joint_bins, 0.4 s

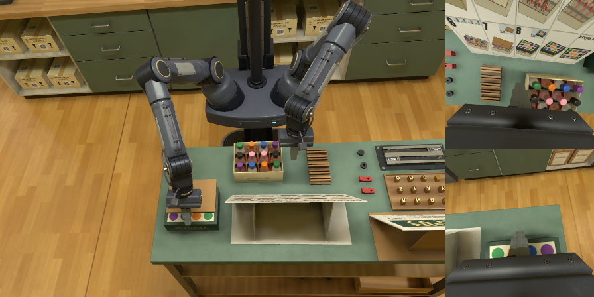R joints 14 43 17 80 -49 37 26, 656 -255 111, 47 0 -88, 0 -100 0, 0. L joints -9 22 14 106 -32 56 40, 445 119 174, 14 -2 -99, 1 -100 2, 0. Torso joints 501. Base. Camera 1120 -7 1255, -55 -10 -83, -2 99 -10

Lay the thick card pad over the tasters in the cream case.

148 117 142 127 153 165 93 1 109 157 129 102 128 139 145 0 128 128 128 128
